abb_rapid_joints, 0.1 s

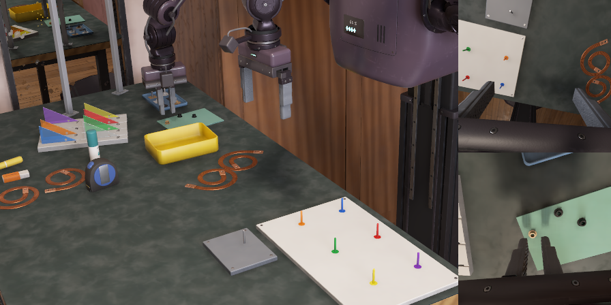R joints 5 109 -47 97 -47 14 21, 293 -590 47, 0 0 -100, -95 30 0, 18. L joints 150 -2 -128 113 -31 42 -154, 374 -34 248, 0 0 -100, 0 -100 0, 110. Torso joints 708. Base. Camera 1212 1092 811, -50 -75 -43, -82 57 -6
T_ROB_R: MoveAbsJ [5.3,109.2,-47.2,96.9,-46.6,14.2,21.3], vmax, fine, tool0;
T_ROB_R: g_MoveTo 17.8;
T_ROB_L: MoveAbsJ [149.9,-1.6,-128.0,112.8,-30.9,42.1,-153.6], vmax, fine, tool0;
T_ROB_L: g_MoveTo 110.0;
Set_torso [708.2];
Set_base [0.0,0.0,0.0];

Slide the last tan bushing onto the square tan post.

T_ROB_R: MoveAbsJ [4.9,108.3,-47.1,96.5,-46.2,13.6,21.1], vmax, fine, tool0;
T_ROB_L: MoveAbsJ [149.9,-1.5,-128.0,112.9,-30.9,42.0,-153.6], vmax, fine, tool0;
Set_base [0.1,0.0,0.0];
